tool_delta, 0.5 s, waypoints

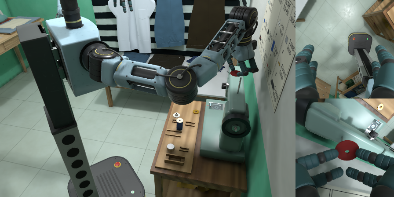R 326 469 764, 17 98 6, -24 -1 97, 26, tips 19 -17 109, 19 25 109, -19 9 106, -19 -10 106. L -153 344 1308, 0 100 0, 48 0 -88, 112, tips 19 66 131, 19 -66 131, -19 -66 131, -19 66 131. Base. Camera 819, -3 59 80, 100 5 0

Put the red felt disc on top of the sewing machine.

R485490506501499500485t500502500i500496498m500502501r500500500 L500500500500500500500
